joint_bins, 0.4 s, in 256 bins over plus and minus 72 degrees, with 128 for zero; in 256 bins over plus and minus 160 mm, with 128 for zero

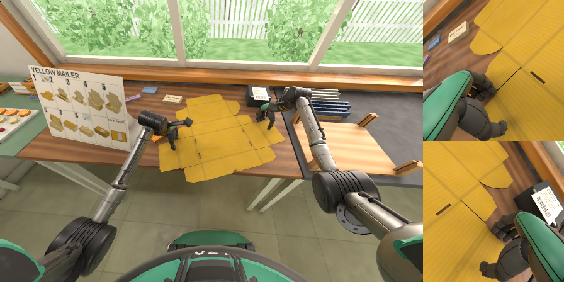R joints 44 17 -8 65 31 -75 -26, 628 -267 800, -12 -6 -99, 90 42 -13, 55, tips 15 13 124, 21 85 126, 4 81 125, -12 81 122, -27 83 109. L joints 21 15 -19 104 7 -86 26, 514 162 799, -13 -1 -99, -99 -8 13, 52, tips 15 -13 124, 21 -81 125, 4 -81 125, -12 -81 122, -27 -83 109. Torso joints 254. Base. Head 0 45. Camera 128 0 1300, 62 0 -79, -1 -100 0

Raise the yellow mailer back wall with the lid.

112 132 132 152 126 123 140 136 128 128 128 129 126 128 128 128 128 128 128 128 128 128 128 127 130 128 130 132 128 122 137 128 128 128 129 129 129 128 128 128 128 128 128 128 128 128 128 128 128 128 128 128
